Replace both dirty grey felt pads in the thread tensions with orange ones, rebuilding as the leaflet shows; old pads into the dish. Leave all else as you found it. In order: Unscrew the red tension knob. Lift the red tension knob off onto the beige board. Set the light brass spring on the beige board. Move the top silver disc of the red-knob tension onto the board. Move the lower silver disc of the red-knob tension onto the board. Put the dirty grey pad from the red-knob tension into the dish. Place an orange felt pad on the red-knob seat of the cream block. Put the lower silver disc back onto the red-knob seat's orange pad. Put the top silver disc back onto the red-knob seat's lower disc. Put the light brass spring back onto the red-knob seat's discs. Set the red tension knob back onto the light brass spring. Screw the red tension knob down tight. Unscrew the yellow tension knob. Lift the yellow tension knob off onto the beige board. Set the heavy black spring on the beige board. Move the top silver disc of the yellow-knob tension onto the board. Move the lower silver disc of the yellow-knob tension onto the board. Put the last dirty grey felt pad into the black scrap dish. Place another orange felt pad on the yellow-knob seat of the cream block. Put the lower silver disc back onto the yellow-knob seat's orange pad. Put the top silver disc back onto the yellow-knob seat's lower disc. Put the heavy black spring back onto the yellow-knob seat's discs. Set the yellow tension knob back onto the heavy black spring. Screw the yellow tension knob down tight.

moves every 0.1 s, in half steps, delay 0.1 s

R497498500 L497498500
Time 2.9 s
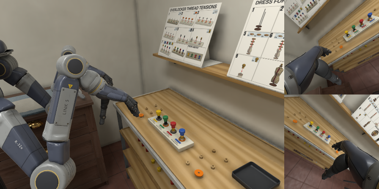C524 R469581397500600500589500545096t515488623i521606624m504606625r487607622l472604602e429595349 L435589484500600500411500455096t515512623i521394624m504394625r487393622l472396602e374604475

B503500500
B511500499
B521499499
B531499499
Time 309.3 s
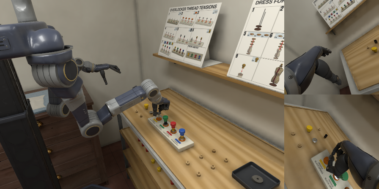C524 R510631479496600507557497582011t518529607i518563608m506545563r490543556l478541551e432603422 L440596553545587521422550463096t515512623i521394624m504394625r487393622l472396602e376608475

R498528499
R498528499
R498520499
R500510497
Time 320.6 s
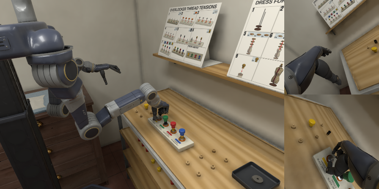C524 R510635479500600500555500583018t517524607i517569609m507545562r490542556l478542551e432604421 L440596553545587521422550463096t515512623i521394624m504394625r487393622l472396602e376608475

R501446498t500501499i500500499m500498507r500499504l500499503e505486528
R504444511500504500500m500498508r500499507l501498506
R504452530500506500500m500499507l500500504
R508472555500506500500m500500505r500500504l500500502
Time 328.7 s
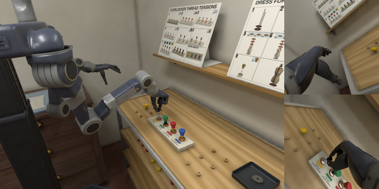C524 R510621478500600500567500574004t515533624i516557625m507546563r490542556l478542551e431601426 L440596553545587521422550463096t515512623i521394624m504394625r487393622l472396602e376608475

R502508501
R503516500
R501518498
R500518497
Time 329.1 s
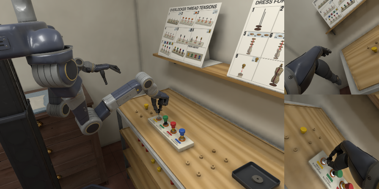C524 R510624479500600500567500574004t515533624i516557625m507546563r490542556l478542551e431602426 L440596553545587521422550463096t515512623i521394624m504394625r487393622l472396602e376608475

R497520497
R498522499
R498524499
R498524499
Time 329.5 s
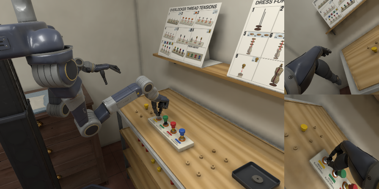C524 R510628479500600500567500574004t515533624i516557625m507546563r490542556l478542551e431602424 L440596553545587521422550463096t515512623i521394624m504394625r487393622l472396602e376608475

R498516499
R500508497
hold
hold
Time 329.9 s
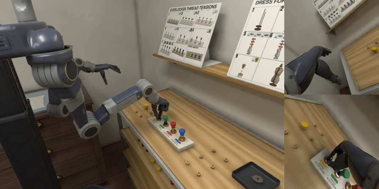C524 R510632479500600500567500574004t515533624i516557625m507546563r490542556l478542551e430603422 L440596553545587521422550463096t515512623i521394624m504394625r487393622l472396602e376608475

R498500499t501509497i501492497r500501500
Rt500503499i500497499r500501500
Rt500499500i500501500r500499500
Rt500498500i500502500r500499500
Rt500497500i499503500
Rt500496500i499504500
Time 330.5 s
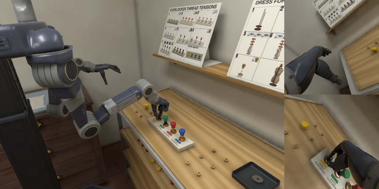C524 R510632479500600500567500574007t515531624i516559625m507545563r490542556l478542551e430603422 L440596553545587521422550463096t515512623i521394624m504394625r487393622l472396602e376608475

Rt500489500i499513500m500498503r500500503l500498504
Ri499513500m500499504r500499504l500499503
Ri500510500m499500506r500499507l501498506
Rm499500506
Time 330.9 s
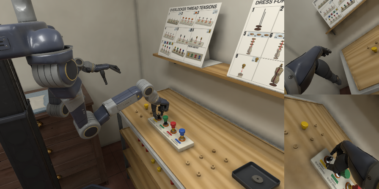C524 R510632479500600500567500574022t515521624i515572625m507544566r490541559l478540554e430603422 L440596553545587521422550463096t515512623i521394624m504394625r487393622l472396602e376608475

Rm500500506r500499504l500500503
R500490497m500500502r500500502l500500502
R500478497m500500502r500500502l500500502
R498462499m500500502r500500502
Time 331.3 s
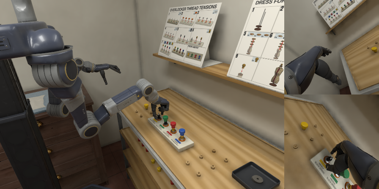C524 R510630478500600500567500574025t515519624i515574625m506544572r490540564l478540558e430603422 L440596553545587521422550463096t515512623i521394624m504394625r487393622l472396602e376608475

R498448499m500500502
R494456513500494500500m500500502e506486529
R485474532500484500500e505486531
R478490550500474500500e508486525
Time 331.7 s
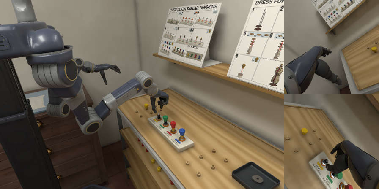C524 R509621481500600500565500576025t515519624i515574625m506544574r490540566l478539559e431601426 L440596553545587521422550463096t515512623i521394624m504394625r487393622l472396602e376608475

R472498563500468500500e509486523
R468504570500468500500e509484523
R468510570500468500500e509484523
R468512570503466500500e510482525
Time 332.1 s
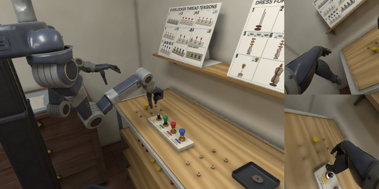C524 R502622497500600499542501591025t515519624i515574625m506544574r490540566l478539559e434597433 L440596553545587521422550463096t515512623i521394624m504394625r487393622l472396602e376608475

R470514569503466500500
R470514569500466500500
R471516567500468500500
R474514557503468500500
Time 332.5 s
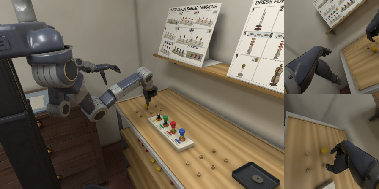C524 R496626513500600499517501599025t515519624i515574625m506544574r490540566l478539559e437592439 L440596553545587521422550463096t515512623i521394624m504394625r487393622l472396602e376608475

R480512541503466500500
R490508523501474498500
R495506509500488500500
R496502502502496501500
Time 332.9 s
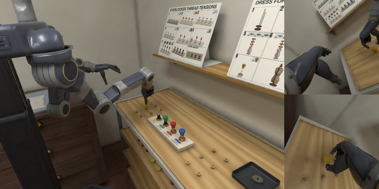C524 R493628520501600500499500600025t515519624i515574625m506544574r490540566l478539559e441589442 L440596553545587521422550463096t515512623i521394624m504394625r487393622l472396602e376608475

R498500499
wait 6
R498498496
hold
hold
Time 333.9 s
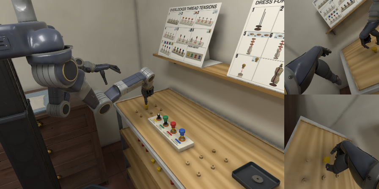C524 R493628520500600500498500600025t515519624i515574625m506544574r490540566l478539559e441589442 L440596553545587521422550463096t515512623i521394624m504394625r487393622l472396602e376608475

R500500497
R500510497
R498520496
R498524496
R500524497
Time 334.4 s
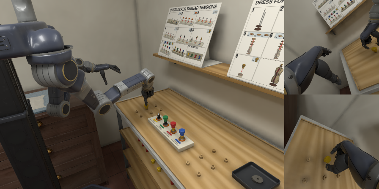C524 R493632520500600500498500600025t515519624i515574625m506544574r490540566l478539559e441589442 L440596553545587521422550463096t515512623i521394624m504394625r487393622l472396602e376608475

R498518499
R498508499
R498502499
hold
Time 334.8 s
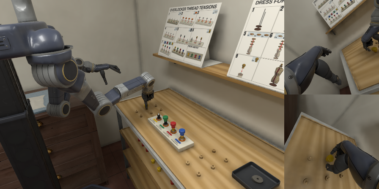C524 R493635520500600500498500600025t515519624i515574625m506544574r490540566l478539559e441590441 L440596553545587521422550463096t515512623i521394624m504394625r487393622l472396602e376608475

R500498497
hold
Rt501504500i500496500
Rt501505500i500495500
hold
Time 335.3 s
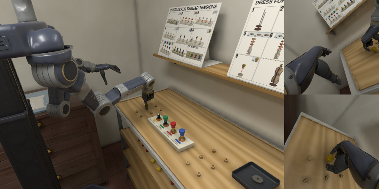C524 R493635520500600500498500600024t515520624i515574625m506544574r490540566l478539559e441590441 L440596553545587521422550463096t515512623i521394624m504394625r487393622l472396602e376608475

Rt500504500i500495500
Rt500503500i500495500
Rt500503500i500495500
Rt500504500i500495500
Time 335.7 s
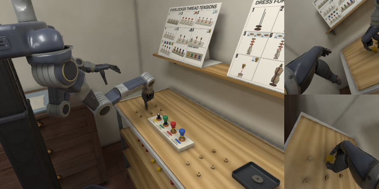C524 R493635520500600500498500600016t515525624i515568625m506544574r490540566l478539559e441590441 L440596553545587521422550463096t515512623i521394624m504394625r487393622l472396602e376608475

Ri499500500
Rt500502500i500496499
Rt500508498i501489497m500500498r500500498l501500499
Rt501514496i503483495m500500497r500500497l501500497
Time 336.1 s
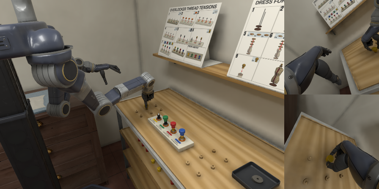C524 R493635520500600500498500600014t515527625i515567626m506544575r490540566l478539559e441590441 L440596553545587521422550463096t515512623i521394624m504394625r487393622l472396602e376608475

Rt501516495i503482494m500500497
Rt501517495i503481494m500500497r500500497
Rm500500497r500500497l500500498
R500494497m500500497l500500498
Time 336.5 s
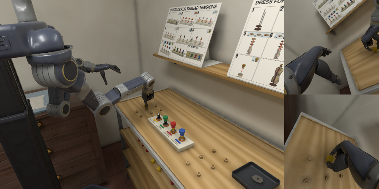C524 R493635520500600500498500600012t515528624i515565625m506544571r490540562l479540556e441590441 L440596553545587521422550463096t515512623i521394624m504394625r487393622l472396602e376608475

R500488497m500500497r500500497l500501498
R500478497
R498472496500498500500m500500497r500501497l500501498
R503472484500488500500
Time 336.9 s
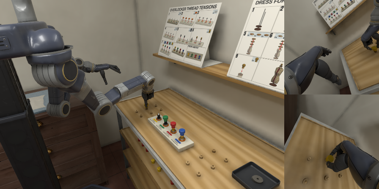C524 R493633520500600500498500600012t515528624i515565625m507544568r490540560l479540554e441590441 L440596553545587521422550463096t515512623i521394624m504394625r487393622l472396602e376608475

R509476471500478500500m500500497r500501498l500501498e513492506
R517478459500472500500
R519476450500468500500m500501497r499501499
R520478446500466500500
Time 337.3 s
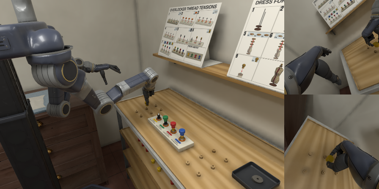C524 R495627514500600500484500599012t515528624i515565625m507544565r490541557l478541552e444588442 L440596553545587521422550463096t515512623i521394624m504394625r487393622l472396602e376608475

R520480446500466500500
R520480446500466500500r500501499l500500499
R520480446499466502500
R520482446499466502500
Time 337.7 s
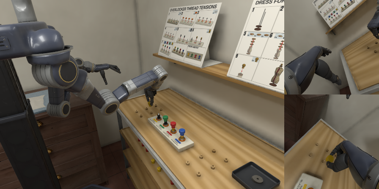C524 R500623503501600501458500591013t515528624i515565625m507545562r490542557l478542551e451587440 L440596553545587521422550463096t515512623i521394624m504394625r487393622l472396602e376608475

R520482446499466502500
R520482446500466500500
R519484445500466500500
R519488445500464500500
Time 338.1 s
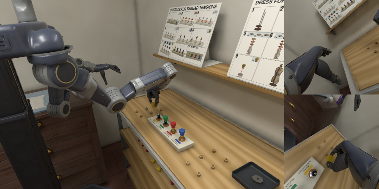C524 R505619490500600501433500575013t515528624i515565625m507545562r490542556l478542551e461584438 L440596553545587521422550463096t515512623i521394624m504394625r487393622l472396602e376608475

R519494448499466502500
R515500458499466502500
R512502471500468500500
R506502481498478499500
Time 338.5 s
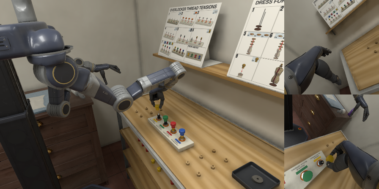C524 R509618480500600500416500554013t515528624i515565625m507545562r490542556l478542551e469581435 L440596553545587521422550463096t515512623i521394624m504394625r487393622l472396602e376608475

R501502490498490499500
hold
R498500499
hold
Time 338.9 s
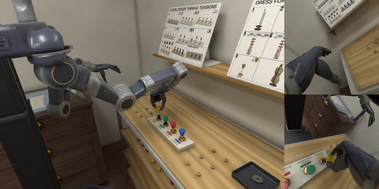C524 R510619478500600500412500548013t515528624i515565625m507545562r490542556l478542551e469580435 L440596553545587521422550463096t515512623i521394624m504394625r487393622l472396602e376608475

hold
R498508499
R496516499
R497518497
R498516499
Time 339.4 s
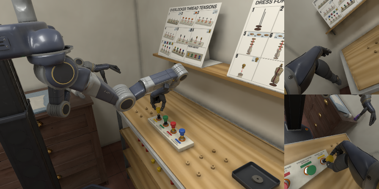C524 R509622478500600500412500548013t515528624i515565625m507545562r490542556l478542551e469581435 L440596553545587521422550463096t515512623i521394624m504394625r487393622l472396602e376608475

R498512499
R498508499
R498504499
hold
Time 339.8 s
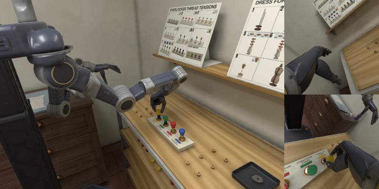C524 R510624478500600500412500548013t515527624i515564625m507545562r490542556l478542551e469582434 L440596553545587521422550463096t515512623i521394624m504394625r487393622l472396602e376608475

hold
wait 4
R498500499502510501500
R501500498502528501500
R500500500500560500500
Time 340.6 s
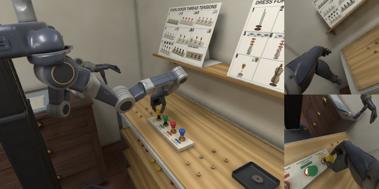C524 R510624478500600500418500557012t515528624i515565625m507545562r490542556l478542551e467583434 L440596553545587521422550463096t515512623i521394624m504394625r487393622l472396602e376608475

R500500500500590500500
R498500499500604500500
R498502499500606500500e411550484
R498502499500606500500
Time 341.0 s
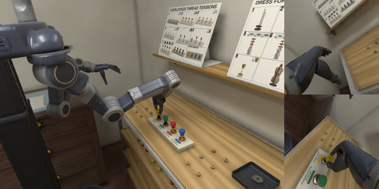C524 R510624478500600500468500595012t515528624i515564625m507545562r490542556l478542551e456592431 L440596553545587521422550463096t515512623i521394624m504394625r487393622l472396602e376608475

R500502497500606500500
R500502497500606500500
R500502497498606499500e429524476
R498502499498606499500
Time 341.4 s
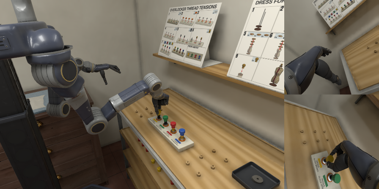C524 R510624479499600500547500588012t514528624i515565625m507545562r490542556l478542551e438601425 L440596553545587521422550463096t515512623i521394624m504394625r487393622l472396602e376608475

R497502497500606500500
R498502496500606500500
R498502499498606499500
R497502497497606500500
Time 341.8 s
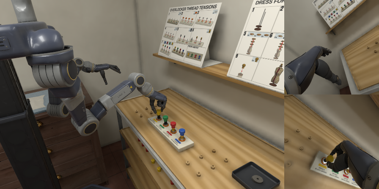C524 R510624478499600501596500527012t514528624i515565625m507545562r490542556l478542551e427602425 L440596553545587521422550463096t515512623i521394624m504394625r487393622l472396602e376608476

R497502497497606500500e494452574
R498502499497606500500
R497502497499606502500
R497500497499606502500
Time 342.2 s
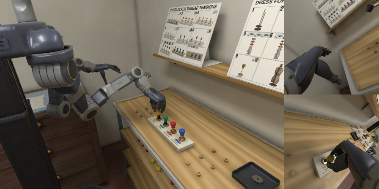C524 R510624478500600501580500440012t514528624i515565625m507545562r490542556l478542551e429589444 L440596553545587521422550463096t515512623i521394624m504394625r487393622l472396602e376608475

R497502500499606502500
R497502500499606502500
R497500497500602503500
R498500499500586503500
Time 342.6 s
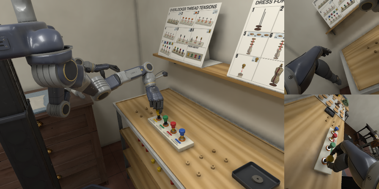C524 R510624478501600500522500402012t514528624i515565625m507545562r490542556l478542551e441576454 L440596553545587521422550463096t515512623i521394624m504394625r487393622l472396602e376608475

R497500500500566503500
R497500500502536501500t504517495i503482494r500501500
hold
hold
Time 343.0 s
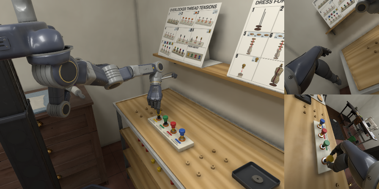C524 R510624478500600500482500402012t515528624i515565625m507545562r490543556l478542551e456564455 L440596553545587521422550463096t515512623i521394624m504394625r487393622l472396602e376608475

Rt502513497i502487496
R498500499502496501500t500504499i501495499
R498500499502494501500t499499500i500501500
R498500499500488500500t499498500i500502500
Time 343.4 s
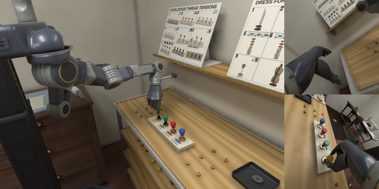C524 R510624478500600500484500401014t515527624i515566626m507545562r490543556l478542551e456564456 L440596553545587521422550463096t515512623i521394624m504394625r487393622l472396602e376608475

R498500499500454500500t499496500i500503500e446530504
R498500499500418500500t499495500i500503500
R497498497500402500500i500505499m500499505r500498503l500499504
R498498496501400498500t500497500m500498507r500499503l500499503
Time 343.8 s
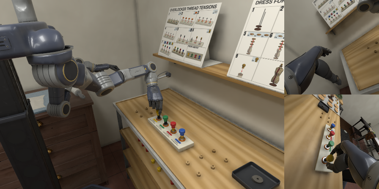C524 R510624479499600500536501407020t514523624i515571625m507545563r490543557l478541551e439576454 L440596553545587521422550463096t515512623i521394624m504394625r487393622l472396602e376608475

R500498497501400498500i500502500m500499508r500498506l501498506
R500498497498400499500m500500506r500499503l500500503e442568439
R500498497498400499500m500500505r500500502l500501503
R500500497500400500500r500500502l500500502
